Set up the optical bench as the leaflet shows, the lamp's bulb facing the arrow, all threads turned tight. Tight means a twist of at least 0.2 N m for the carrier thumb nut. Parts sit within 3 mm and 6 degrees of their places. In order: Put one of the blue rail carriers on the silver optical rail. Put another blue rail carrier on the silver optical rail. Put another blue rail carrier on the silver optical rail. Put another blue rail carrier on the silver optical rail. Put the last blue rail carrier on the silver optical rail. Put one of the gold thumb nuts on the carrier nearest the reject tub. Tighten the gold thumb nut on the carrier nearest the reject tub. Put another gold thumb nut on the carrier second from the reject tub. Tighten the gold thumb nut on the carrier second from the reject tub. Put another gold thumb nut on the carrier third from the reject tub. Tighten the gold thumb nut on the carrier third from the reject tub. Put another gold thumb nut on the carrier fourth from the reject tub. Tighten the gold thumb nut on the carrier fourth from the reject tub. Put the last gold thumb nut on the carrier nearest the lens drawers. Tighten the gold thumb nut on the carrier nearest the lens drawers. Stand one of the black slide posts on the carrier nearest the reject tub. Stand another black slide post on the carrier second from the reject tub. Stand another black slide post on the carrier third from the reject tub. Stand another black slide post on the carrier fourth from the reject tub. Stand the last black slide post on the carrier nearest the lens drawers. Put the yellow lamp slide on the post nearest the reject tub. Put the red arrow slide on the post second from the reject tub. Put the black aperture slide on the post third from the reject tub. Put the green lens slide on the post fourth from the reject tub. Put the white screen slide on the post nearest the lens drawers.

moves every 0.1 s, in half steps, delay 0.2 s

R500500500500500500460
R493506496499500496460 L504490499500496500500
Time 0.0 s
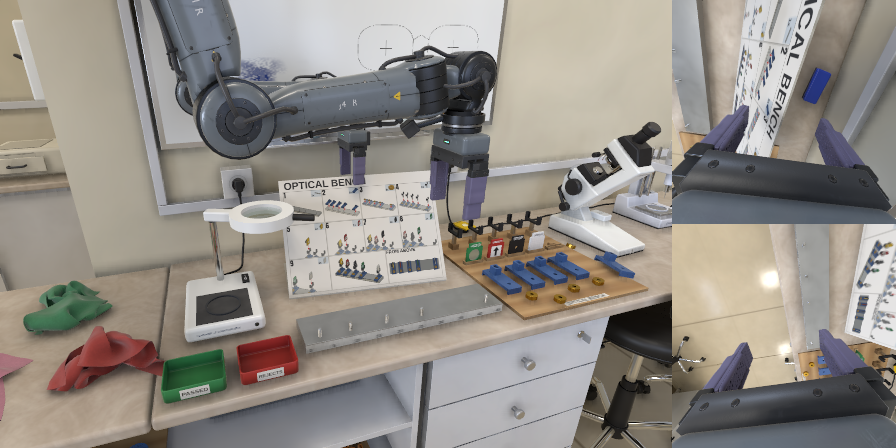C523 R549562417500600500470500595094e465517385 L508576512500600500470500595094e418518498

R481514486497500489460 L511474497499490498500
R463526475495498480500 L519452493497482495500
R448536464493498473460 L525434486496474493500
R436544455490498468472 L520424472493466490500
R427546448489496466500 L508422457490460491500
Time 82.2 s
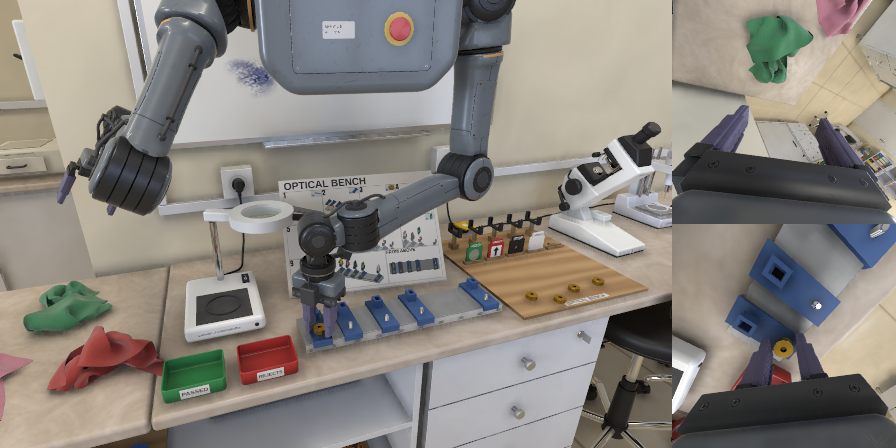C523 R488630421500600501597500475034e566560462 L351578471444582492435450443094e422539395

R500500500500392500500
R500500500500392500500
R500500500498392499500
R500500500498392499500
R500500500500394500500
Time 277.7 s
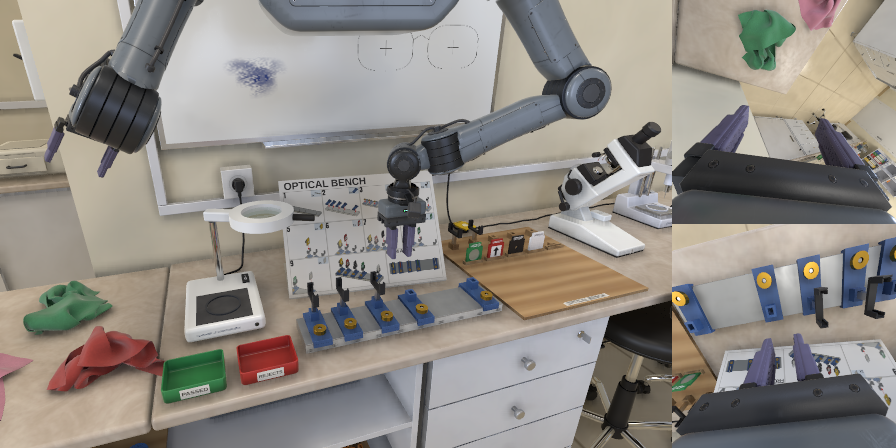C523 R538606461499600499404499471028e623514456 L351554471444582492435450443094e422516395

R591500582e535460493
R593500584
R594500580501498498500
R592500580
R591502582
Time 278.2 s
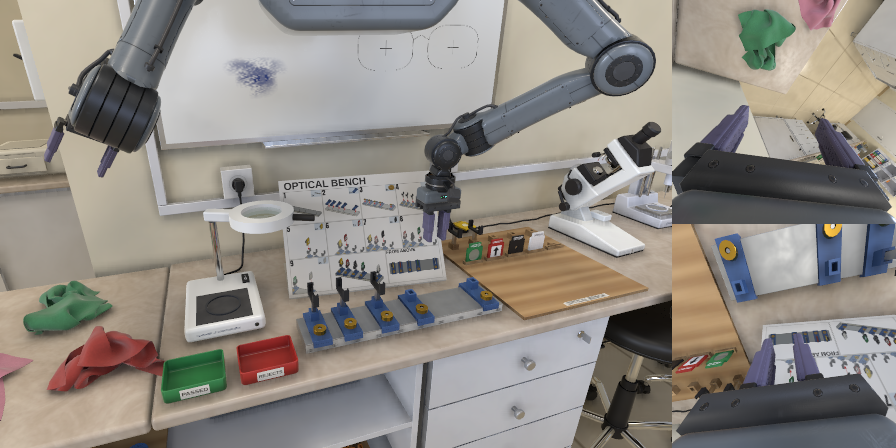C523 R563606483499600499404499470028e633502454 L351554471444582492435450443094e422515395

R589500583
R586500586
R578502593
R565504599
R556510603501500498504
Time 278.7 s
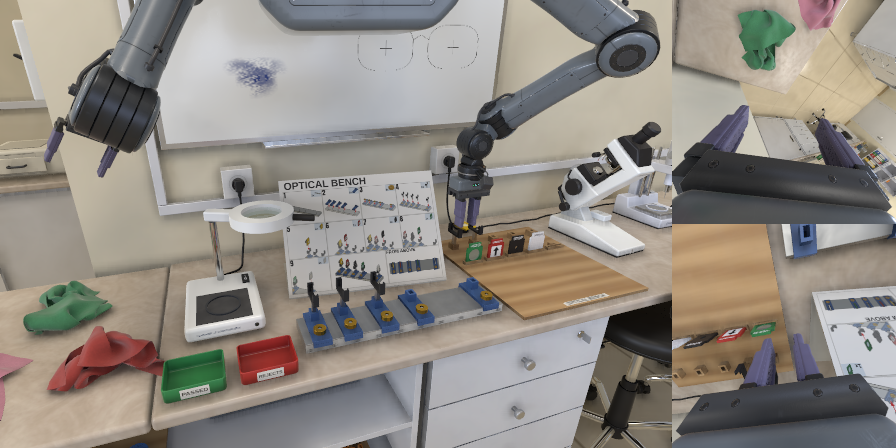C523 R588606506500600500405499470028e638496464 L351554471444582492435450443094e422515395

R548526601
R538538587
R526536561
R516526538
R508512515
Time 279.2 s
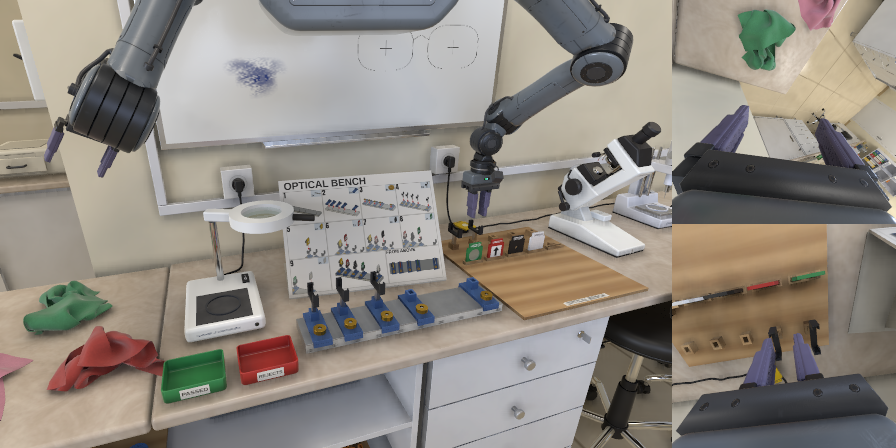C523 R602612531500600499405500470028e631504475 L351554471444582492435450443094e422515394

hold
hold
R500500500
hold
hold
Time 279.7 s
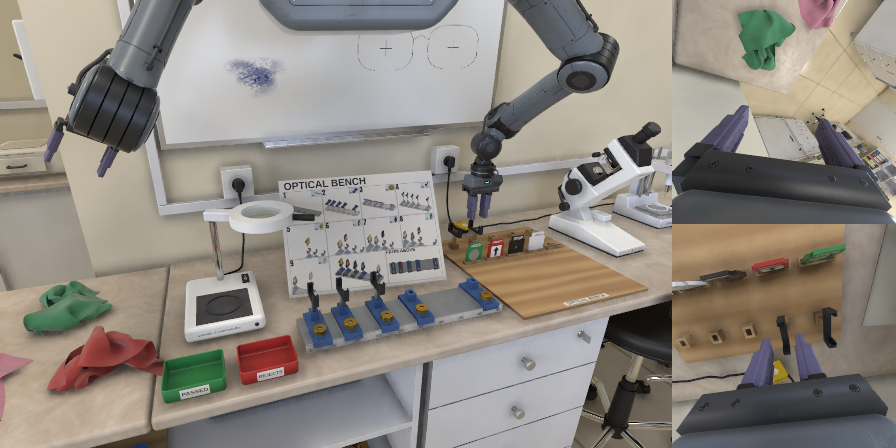C523 R604615535500600500405500470032e630505477 L351554471444582492435450443094e422515395

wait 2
R500518500
R500534500
R498544499
R499544502
R500536500
R500526500
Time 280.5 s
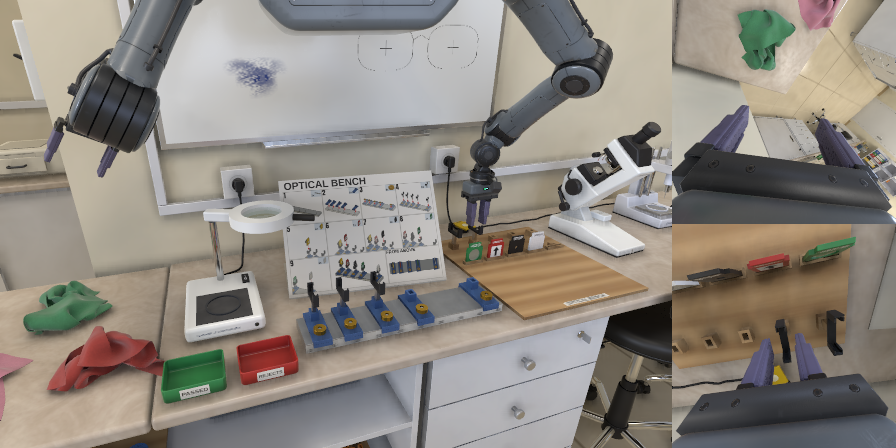C523 R604622535500600500405500470032e625510478 L351554471444582492435450443094e422515395

R500514500
hold
hold
R500500500500500500468
hold
R500500500
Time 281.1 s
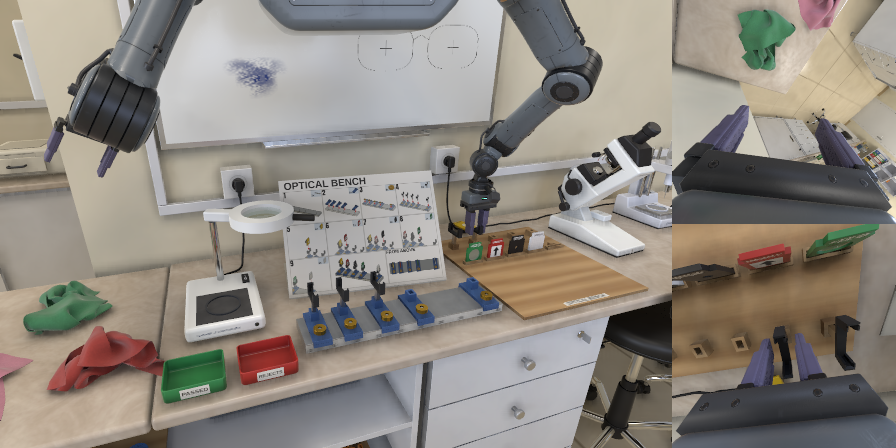C523 R604627535500600500405500470032e624511478 L351554471444582492435450443094e422515395

hold
hold
hold
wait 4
R500480500
R499458498
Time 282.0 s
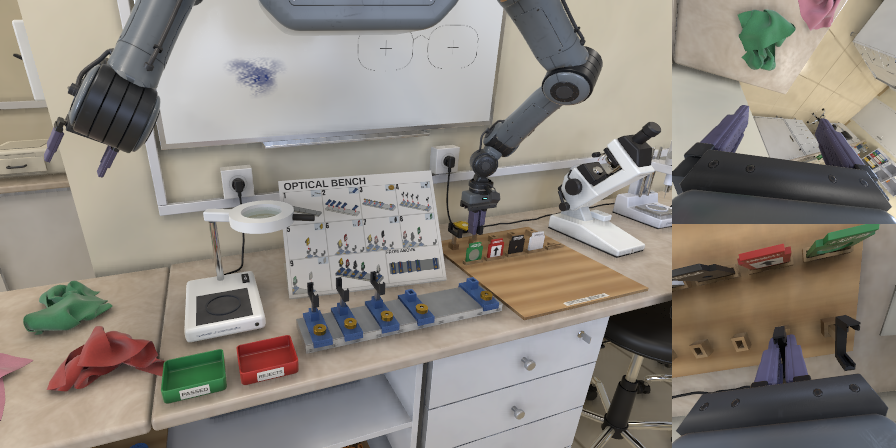C523 R604627535500600500405500470011e624511478 L351554471444582492435450443094e422515395

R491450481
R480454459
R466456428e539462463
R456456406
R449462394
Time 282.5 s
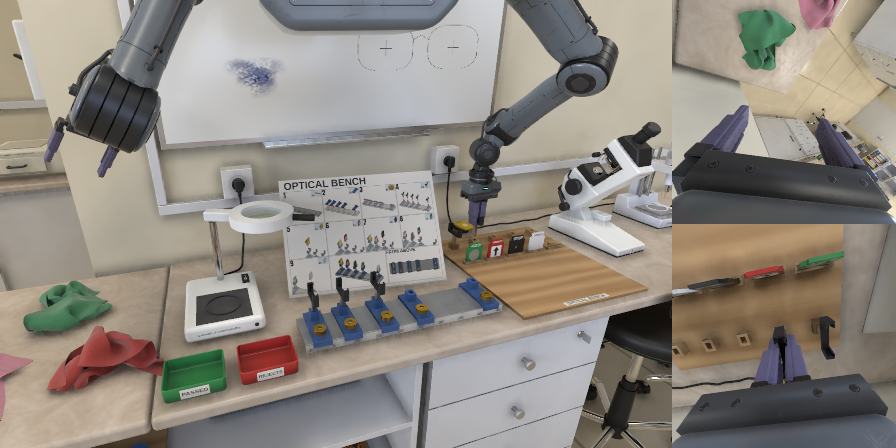C523 R600616528500600500405500470011e632503472 L351554471444582492435450443094e422515395

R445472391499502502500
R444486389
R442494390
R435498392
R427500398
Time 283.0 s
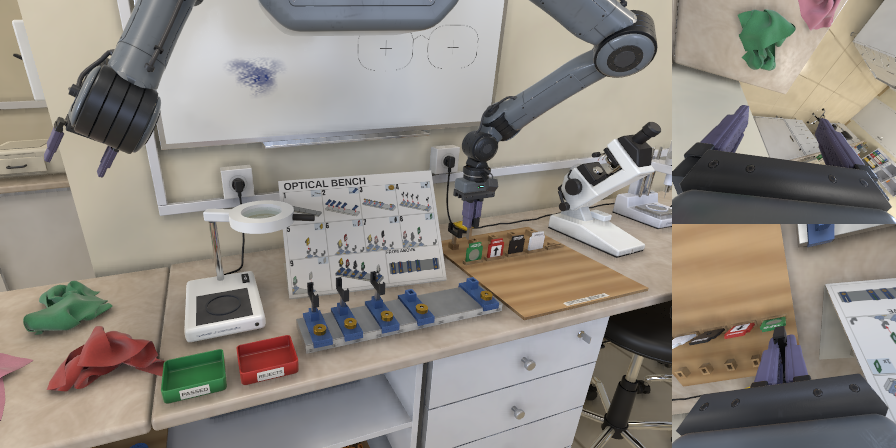C523 R586608499500600500404500471011e638496459 L351554471444582492435450443094e422515395

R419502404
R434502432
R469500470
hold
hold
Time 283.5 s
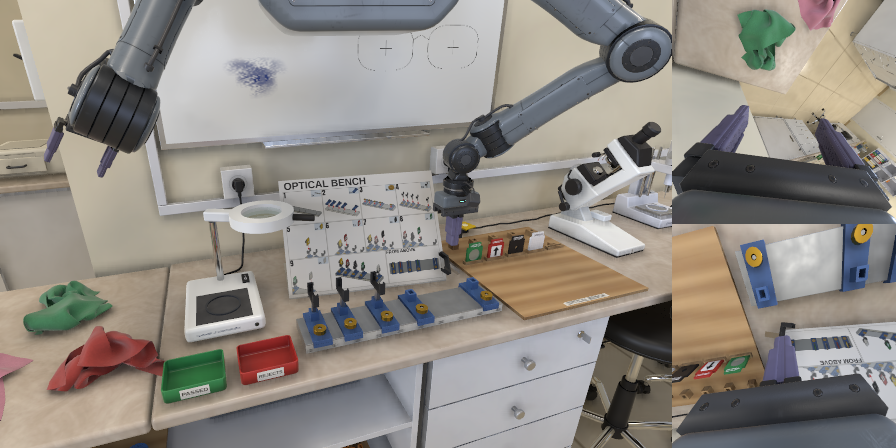C523 R567608475500600500404500471000e634500450 L351554470444582492435450443094e422515395

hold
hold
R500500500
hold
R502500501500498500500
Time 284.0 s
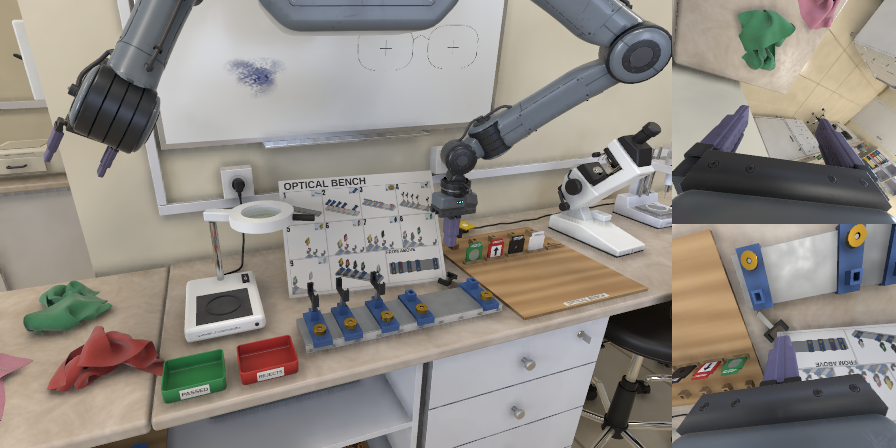C523 R567608476500600500404500471000e634500450 L351554471444582492435450443094e422515395

R518506503502482501500
R534518505503464503524
R542550508503448503500
R541580509503438503500
R527578506503448503500
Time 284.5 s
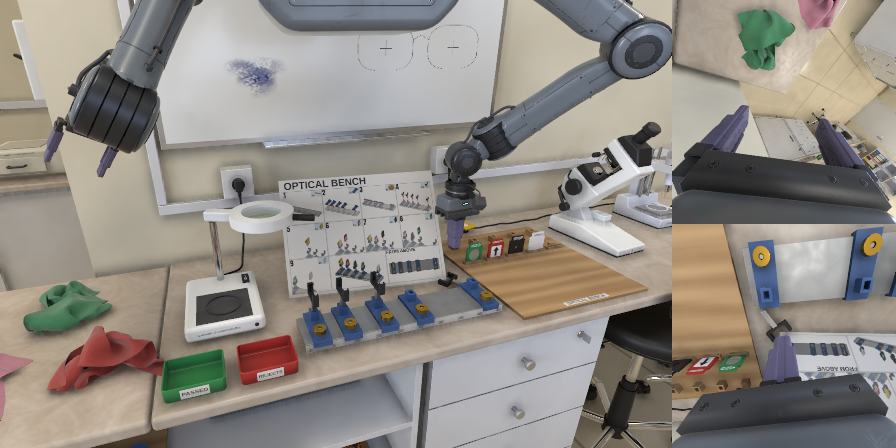C523 R572611476499600501412499453000e636497454 L351554471444582492435450443094e422515395

R517556505504466501500
R508528502502484501500
R502508501
hold
hold
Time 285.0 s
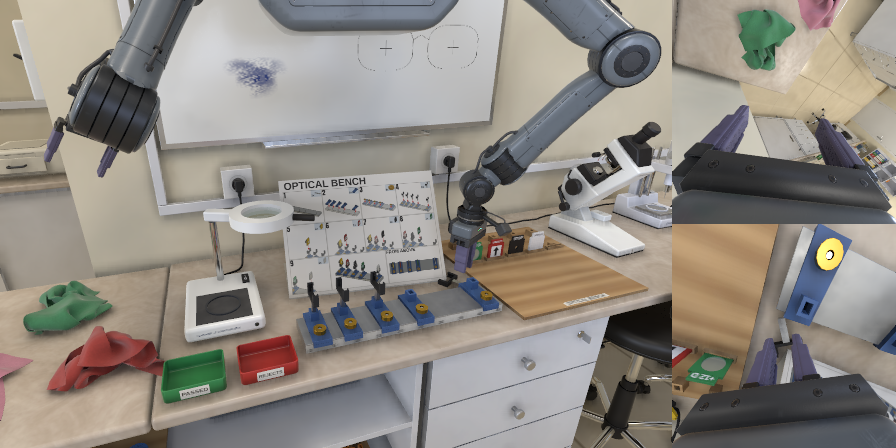C523 R577627478496600503433500426024e633502456 L351554471444582492435450443094e422515395

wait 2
R500516500
R498534499
R496544499500498500500
R498544501
R499536502
